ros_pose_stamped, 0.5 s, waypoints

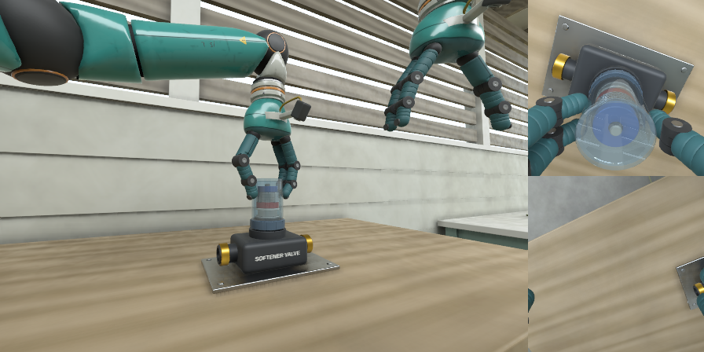R 458 -268 1074, 0 0 -100, 0 100 0, 126, tips 0 -75 146, 12 74 147, -12 74 147. L 539 -24 976, 0 0 -100, -61 79 0, 46, tips 0 33 145, 12 -30 146, -12 -31 147. Base. Camera 183 -4 981, 100 -4 5, -4 -100 0
right_pose: {position: {x: 0.4584, y: -0.2678, z: 1.0738}, orientation: {x: 0.000, y: 1.000, z: 0.002, w: 0.001}}
right_gripper: {position: 0.1261}
right_thumb: {thumb_x: 0.0000, thumb_y: -0.0749, thumb_z: 0.1456}
right_index: {index_x: 0.0115, index_y: 0.0737, index_z: 0.1467}
right_middle: {middle_x: -0.0115, middle_y: 0.0737, middle_z: 0.1467}
left_pose: {position: {x: 0.5392, y: -0.0241, z: 0.9763}, orientation: {x: 0.322, y: -0.947, z: -0.001, w: 0.001}}
left_gripper: {position: 0.0456}
left_thumb: {thumb_x: 0.0000, thumb_y: 0.0325, thumb_z: 0.1452}
left_index: {index_x: 0.0115, index_y: -0.0297, index_z: 0.1464}
left_middle: {middle_x: -0.0115, middle_y: -0.0307, middle_z: 0.1468}
base: {forward: 0.0000, left: 0.0000, turn_left: 0.000}

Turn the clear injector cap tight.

right_pose: {position: {x: 0.4586, y: -0.2676, z: 1.0737}, orientation: {x: 0.000, y: 1.000, z: 0.002, w: 0.001}}
right_index: {index_x: 0.0115, index_y: 0.0736, index_z: 0.1468}
right_middle: {middle_x: -0.0115, middle_y: 0.0736, middle_z: 0.1468}
left_pose: {position: {x: 0.5401, y: -0.0227, z: 0.9766}, orientation: {x: 0.314, y: -0.950, z: -0.002, w: 0.001}}
left_gripper: {position: 0.0558}
left_thumb: {thumb_x: 0.0000, thumb_y: 0.0379, thumb_z: 0.1453}
left_index: {index_x: 0.0115, index_y: -0.0346, index_z: 0.1465}
left_middle: {middle_x: -0.0115, middle_y: -0.0355, middle_z: 0.1469}
base: {forward: 0.0001, left: 0.0000, turn_left: 0.000}
